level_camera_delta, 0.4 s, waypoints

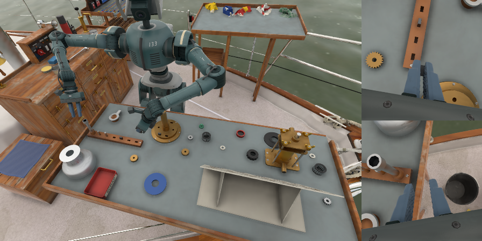R -612 713 703, 4 83 -55, -100 0 -8, 25. L -246 713 588, -54 83 15, 27 0 96, 7. Base. Camera 1724, -4 75 66, 100 5 0

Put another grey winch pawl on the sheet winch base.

R500500500 L594507504501500500493 B500500500
